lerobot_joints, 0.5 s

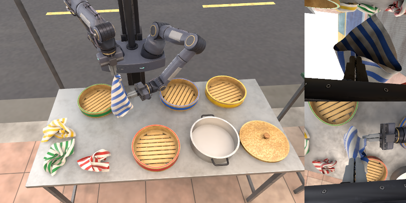R joints -21 33 7 70 -22 86 8, 505 -80 1129, 0 0 -100, -38 92 0, 2. L joints 23 68 22 110 99 51 -8, 480 -41 919, 38 -92 0, 92 38 0, 2. Torso joints 531. Base. Camera 1286 64 1796, -65 4 -76, 8 100 -2
{"right_j1.pos": -21.0, "right_j2.pos": 33.0, "right_j3.pos": 6.7, "right_j4.pos": 70.3, "right_j5.pos": -21.6, "right_j6.pos": 86.4, "right_j7.pos": 7.6, "right_grip.pos": 1, "left_j1.pos": 22.7, "left_j2.pos": 67.9, "left_j3.pos": 21.8, "left_j4.pos": 110.4, "left_j5.pos": 99.2, "left_j6.pos": 51.3, "left_j7.pos": -8.4, "left_grip.pos": 2, "t1.pos": 531.4, "forward.pos": 0.0, "left.pos": 0.0, "turn_left.pos": 0.0}

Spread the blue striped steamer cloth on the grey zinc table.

{"right_j1.pos": -21.0, "right_j2.pos": 33.0, "right_j3.pos": 6.7, "right_j4.pos": 70.3, "right_j5.pos": -21.6, "right_j6.pos": 86.4, "right_j7.pos": 7.7, "right_grip.pos": 0, "left_j1.pos": 22.7, "left_j2.pos": 67.9, "left_j3.pos": 21.8, "left_j4.pos": 110.4, "left_j5.pos": 99.2, "left_j6.pos": 51.3, "left_j7.pos": -8.4, "left_grip.pos": 0, "t1.pos": 531.4, "forward.pos": -0.1, "left.pos": 0.2, "turn_left.pos": 0.0}
